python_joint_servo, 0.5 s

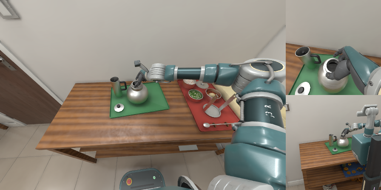R joints 99 43 -109 106 -129 41 -73, 614 -26 946, 10 55 -83, 98 -18 0, 43, tips 16 9 125, 15 89 127, 7 45 63, -10 43 56, -22 42 51. Torso joints 645. Camera 132 -13 1363, 66 -8 -75, -12 -99 0
arm.servo_j([1.720, 0.759, -1.900, 1.847, -2.250, 0.711, -1.279])
arm.gripper.move(0.043)
arm.move_thumb(0.016, 0.009, 0.125)
arm.move_index(0.015, 0.089, 0.127)
arm.move_middle(0.007, 0.045, 0.063)
arm.move_ring(-0.010, 0.043, 0.056)
arm.move_little(-0.022, 0.042, 0.051)
torso.move(0.645)

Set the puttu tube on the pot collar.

arm.servo_j([1.736, 0.543, -1.875, 1.597, -1.948, 0.503, -1.532])
arm.gripper.move(0.053)
arm.move_thumb(0.015, 0.001, 0.124)
arm.move_index(0.015, 0.093, 0.125)
arm.move_middle(0.007, 0.044, 0.073)
arm.move_ring(-0.010, 0.040, 0.061)
arm.move_little(-0.021, 0.039, 0.056)
